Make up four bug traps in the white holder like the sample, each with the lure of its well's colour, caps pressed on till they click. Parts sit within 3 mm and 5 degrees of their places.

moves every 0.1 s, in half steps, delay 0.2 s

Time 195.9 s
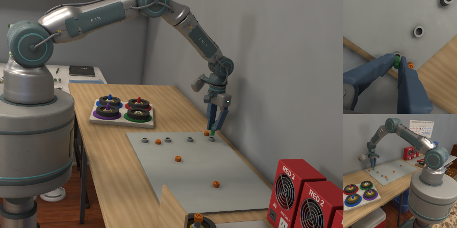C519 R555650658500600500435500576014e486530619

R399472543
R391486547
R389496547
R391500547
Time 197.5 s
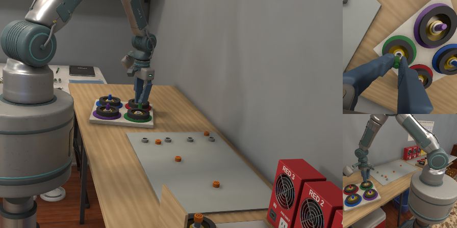C519 R480645692500600500435500576014e447503640

hold
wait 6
R499508496
R497514496
R497516496
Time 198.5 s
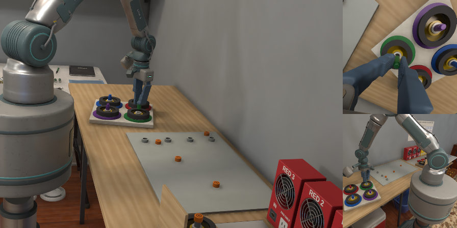C519 R480645692500600500435500576014e448503641

R499514496
R499512496
R499510496
R499510496
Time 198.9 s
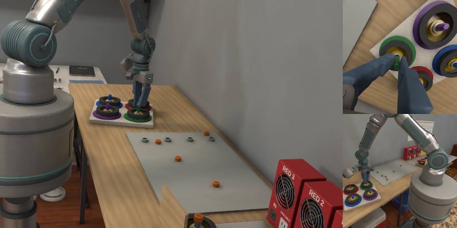C519 R480648692500600500435500576014e448505642

R499508496
R499506496
hold
hold
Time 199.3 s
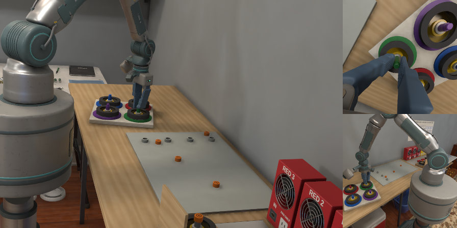C519 R480650691500600500435500576014e449506643

hold
R500508498
R499516496
R499518496
R499514496
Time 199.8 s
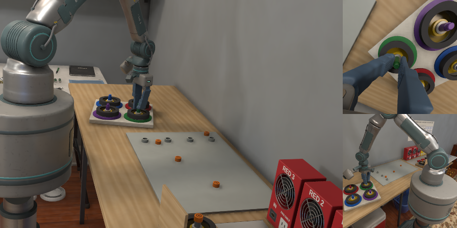C519 R480652691500600500435500576014e449507643

R499508496
hold
hold
R498500498500500500510
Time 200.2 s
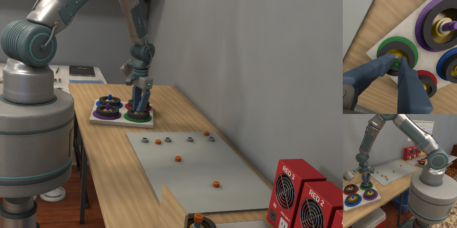C519 R480653691500600500435500576014e450508644

R496500501
hold
hold
hold
hold
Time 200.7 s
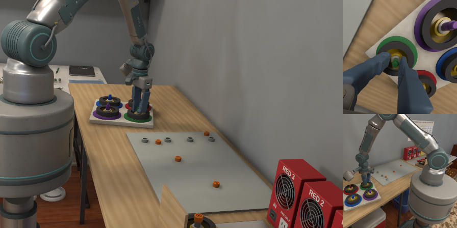C519 R480653692500600500435500576024e449508644

hold
R500478498
R499454496
R499440494
R503444485500500502506
R518454458
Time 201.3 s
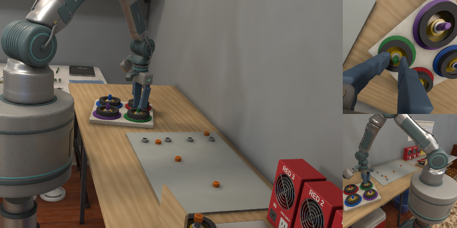C519 R480646692500600500435500576024e447503641

R534464426
R547480401500500500500
R551490392
R552498387
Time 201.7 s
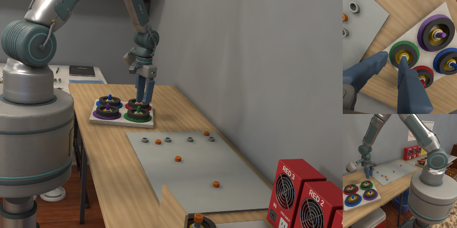C519 R485638680500600500435499576030e449496631

R552500387
R550502386
R550502388
R552502387
